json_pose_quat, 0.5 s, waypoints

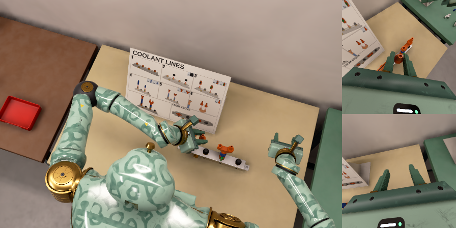R 475 -380 240, 77 2 -64, 3 -100 0, 53. L 377 -90 260, 39 -57 -73, -83 -56 -1, 24. Base. Camera -109 -152 1663, 36 13 -93, 32 -95 -1
{"right": {"position": [0.475, -0.380, 0.240], "rotation": [0.004, -0.906, -0.014, -0.424], "gripper": 0.053}, "left": {"position": [0.377, -0.090, 0.260], "rotation": [0.171, 0.820, -0.436, 0.329], "gripper": 0.024}, "base": [0.000, 0.000, 0.000]}

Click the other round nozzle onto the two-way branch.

{"right": {"position": [0.475, -0.379, 0.241], "rotation": [0.004, -0.905, -0.014, -0.424]}, "left": {"position": [0.383, -0.126, 0.211], "rotation": [0.184, 0.805, -0.458, 0.328], "gripper": 0.000}}
